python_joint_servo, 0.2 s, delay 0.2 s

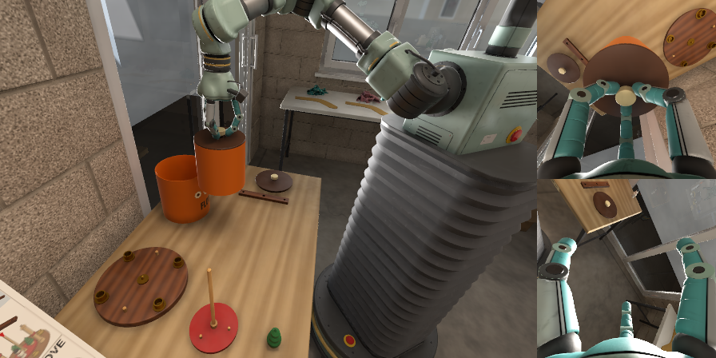R joints 50 56 -34 134 -111 76 -135, 417 -115 1102, 28 77 -57, 95 -13 29, 142, tips 0 -82 147, 71 41 147, -71 41 147. L joints 123 22 93 100 37 84 0, 228 634 1087, 1 0 -100, -77 64 -1, 22, tips 0 18 145, 17 -10 145, -18 -11 146. Torso joints 401. Base. Camera -377 776 1366, 74 -36 -56, -39 -92 7
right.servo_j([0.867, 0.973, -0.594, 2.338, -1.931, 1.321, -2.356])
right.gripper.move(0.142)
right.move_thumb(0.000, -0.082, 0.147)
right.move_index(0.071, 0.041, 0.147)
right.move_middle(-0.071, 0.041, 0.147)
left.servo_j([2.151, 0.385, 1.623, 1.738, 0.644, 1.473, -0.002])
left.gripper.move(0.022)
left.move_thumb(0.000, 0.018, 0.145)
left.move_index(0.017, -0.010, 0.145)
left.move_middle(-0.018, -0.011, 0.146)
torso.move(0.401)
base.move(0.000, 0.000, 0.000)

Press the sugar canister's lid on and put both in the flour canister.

right.servo_j([0.866, 0.974, -0.593, 2.339, -1.930, 1.321, -2.356])
left.servo_j([2.151, 0.495, 1.702, 1.208, 0.441, 1.681, 0.063])
left.gripper.move(0.007)
left.move_thumb(0.000, -0.010, 0.128)
left.move_index(-0.018, 0.011, 0.117)
left.move_middle(0.017, 0.010, 0.119)
